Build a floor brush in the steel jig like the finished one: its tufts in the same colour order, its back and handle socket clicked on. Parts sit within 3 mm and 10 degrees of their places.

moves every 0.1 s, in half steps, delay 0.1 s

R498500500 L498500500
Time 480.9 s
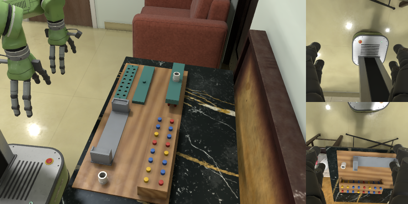C543 R415641408500600500509500600126t518426647i518574647m482574647r482426647e344606397 L417659483500600500491500400126t518574647i518426647m482426647r482574647e343614497

B503502499
B511508497
B523517494
L507502505 B533525491
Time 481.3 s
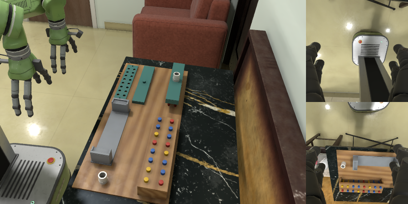C543 R416640408501600501509499600126t518426647i518574647m482574647r482426647e346606398 L419659484500600500491500400126t518574647i518426647m482426647r482574647e346614498

B541530488
R513502508 B546534487
B549536486
B548535486
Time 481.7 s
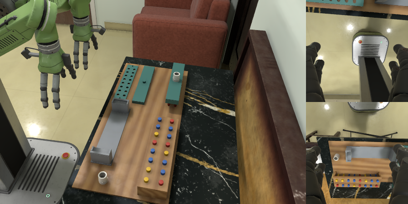C543 R436641418500600500513500599126t518426647i518574647m482574647r482426647e362606409 L442659493500600500487500401126t518574647i518426647m482426647r482574647e365614508

B545532487
B538528489
B530522492
B520515494
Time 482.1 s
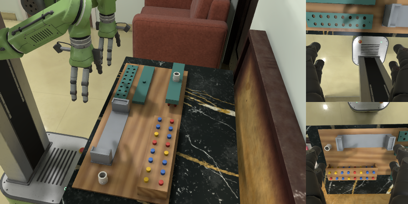C543 R455641426499600500517500599126t518426647i518574647m482574647r482426647e381606420 L464660501499600500483499401126t518574647i518426647m482426647r482574647e389614519

B509507497
hold
hold
hold
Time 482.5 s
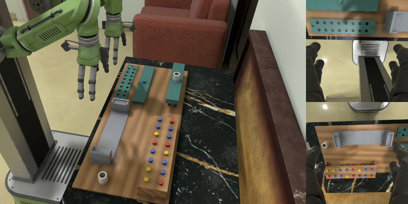C543 R458641427500600500517500598126t518426647i518574647m482574647r482426647e386606423 L467659502500600500483500402126t518574647i518426647m482426647r482574647e395614522

hold
hold
hold
hold
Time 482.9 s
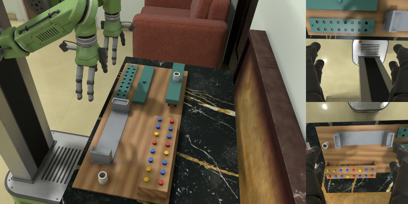C543 R458641427500600500517500598126t518426647i518574647m482574647r482426647e387606423 L467659502500600500483500402126t518574647i518426647m482426647r482574647e395614522

hold
hold
R496502499 L496502499
R498514500e500514500 L498514500e500514500
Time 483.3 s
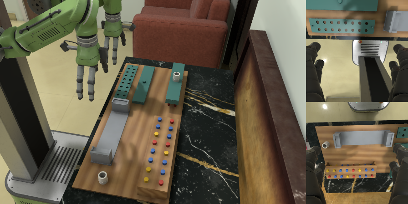C543 R458641427500600500517500598126t518426647i518574647m482574647r482426647e387606423 L467659502500600500483500402126t518574647i518426647m482426647r482574647e395614522

R500530500e500530500 L500530500e500530500
R500542500e500542500 L500542500e500542500
R500546500e500546500 L500546500e500544500
R498540500e500542500 L500540500e500542500
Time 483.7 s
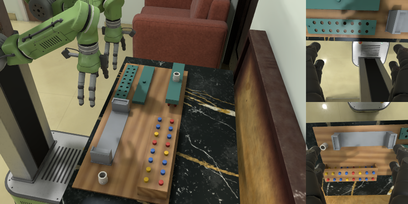C543 R458648427500600500517500598126t518426647i518574647m482574647r482426647e387612423 L467667502500600500483500402126t518574647i518426647m482426647r482574647e395620522

R498528500e500532500 L498528500e502534500
R498512502 L498512500
hold
R498500500
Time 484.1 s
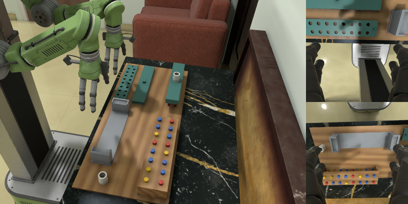C543 R458653427500600500517500598126t518426647i518574647m482574647r482426647e387619423 L467672502500600500482500402126t518574647i518426647m482426647r482574647e395627522

hold
hold
R512506488498506498500t500503500i500498500m500498500r500502500 L501504504500486500500t500497500i500503500m500503500r500497500
R527512472497512493500t500508500i500492500m500492500r500508500 L504510511500472500500t500492500i500509500m500509500r500491500
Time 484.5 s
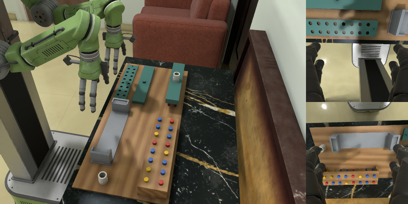C543 R459654426500600500518500598126t518426647i518574647m482574647r482426647e387619423 L467672502500600500484500401126t518574647i518426647m482426647r482574647e395627522

R544520457493520491500t500512500i500488500m500488500r500512500 L508512513500460500500t500488500i500512500m500512500r500488500
R556528445492526488500t500511500i500489500m500489500r500511500e537532498 L510516516500452500500t500489500i500511500m500511500r500489500
R563532438490530486500t500508500i500489500m500489500r500511500 L511518518500446500500t500492500i500511500m500511500r500489500
R564532436490530486500t500506500i500489500m500489500r500511500 L509516518500446500500t500494500i500511500m500511500r500489500
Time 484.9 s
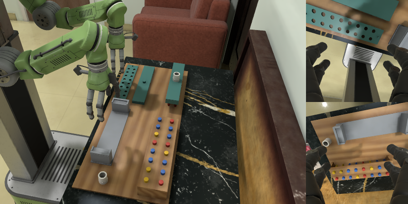C543 R469659416506600495534503594106t518439647i518561647m482561647r482439647e393624422 L469676505500600499516500401106t518561647i518439647m482439647r482561647e396630521

R566528434490530486500t500504500i500489500m500489500r500511500e542524491 L509514518500448498500t500495500i500511500m500511500r500489500e502506498
R566530434490532484500t500505500i500489500m500489500r500511500 L509518518500448498500t500495500i500511500m500511500r500489500
R564530436489532484500t500507500i500491500m500491500r500509500 L508518515500448500500t500493500i500511500m500511500r500489500
R564530436489530484500t500508500i500496500m500496500r500504500 L508516515502446500500t500492500i500504500m500504500r500496500
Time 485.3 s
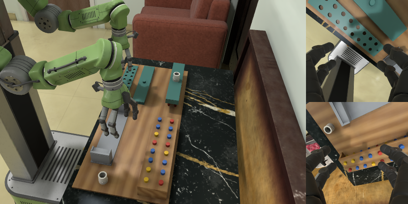C543 R484666401514598486555504583087t518445647i518548647m482548647r482452647e403631420 L472679509500600499554499416086t518554647i518452647m482452647r482548647e397633521

R566532436489530484500t500509500i500496500m500496500r500503500 L508516513502446500500t500491500i500505500m500505500r500495500
R566532436490530484500t500501500i500493499m500493499r500507499 L506518513500448500500t500491500i500504500m500504500r500496500
R566530436490530484500t500517498i500468494m500468494r500532494 L506518513500448498500t500499500i500508500m500508500r500492500
R563530438490530486500t500501500i500500499m500500499r500501500 L504518511500448498500t500483497i500531493m500531493r500469493
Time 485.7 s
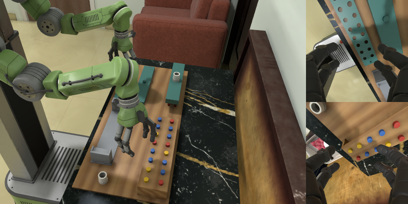C543 R499673387519595475573504568073t518453647i518541647m482541647r482458647e413635417 L474683512500600500583500444070t518544647i518458647m482458647r482542647e399637520

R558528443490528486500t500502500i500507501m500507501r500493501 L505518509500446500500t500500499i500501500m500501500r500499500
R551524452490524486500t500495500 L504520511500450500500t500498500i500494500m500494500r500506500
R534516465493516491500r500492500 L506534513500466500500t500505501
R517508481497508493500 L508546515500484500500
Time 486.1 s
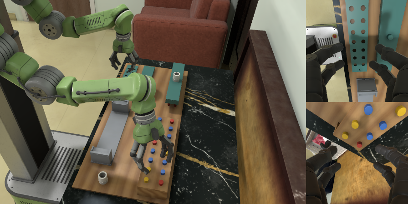C543 R512679375520591465585501552069t518457647i518542647m482542647r482458647e424635414 L475688514500600500598500479060t518540646i518464646m482464646r482536646e399640520

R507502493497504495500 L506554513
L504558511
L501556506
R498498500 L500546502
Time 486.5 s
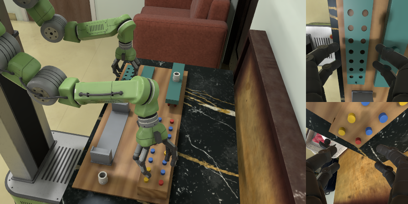C543 R513680373521590463587500550071t518457646i518543647m482543647r482457647e426634413 L477700517499600500599501483064t518541647i518460646m482460646r482540646e400644520

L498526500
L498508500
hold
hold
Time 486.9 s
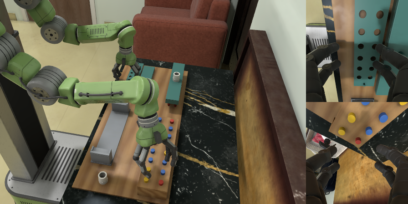C543 R513680373521590463587500550071t518457646i518543647m482543647r482457647e425635413 L477705517500600500598500483064t518541647i518460646m482460646r482540646e400646520

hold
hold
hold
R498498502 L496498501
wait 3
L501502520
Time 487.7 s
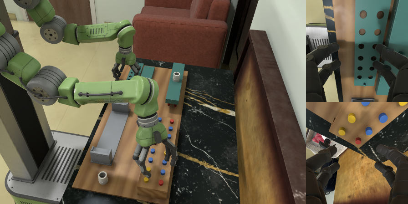C543 R513680373521590463587500550071t518457646i518543647m482543647r482457647e425635413 L477705517500600500598500483064t518541647i518460646m482460646r482540646e399645520

L500504538
L498508534
L501512520
L507510507
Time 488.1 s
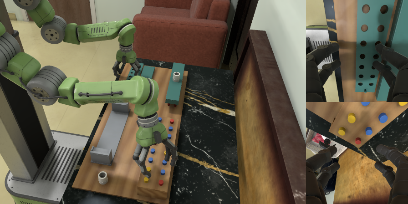C543 R513680373521590463587500550071t518457646i518543647m482543647r482457647e425635413 L477707523500600500598500483064t518541647i518460646m482460646r482540646e400646520

L512506498
L517502497
L519500497
L521498495
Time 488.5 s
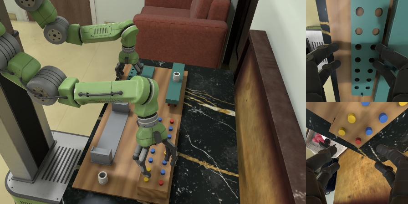C543 R513680373521590463587500550071t518457646i518543647m482543647r482457647e425635413 L480708523500600500598500483064t518541647i518460646m482460646r482540646e402646520

L519498495
L521500497
L517500497
L504500499r500504501
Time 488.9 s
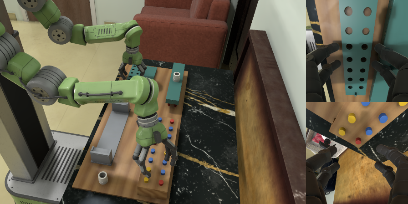C543 R513680373522590463587500550071t518457646i518543647m482543647r482457647e425635413 L484708522500600500598500483063t518539646i518460646m482460646r482538646e407646520

L489500502
Lr500504501
Lr500501500
Lr500499500
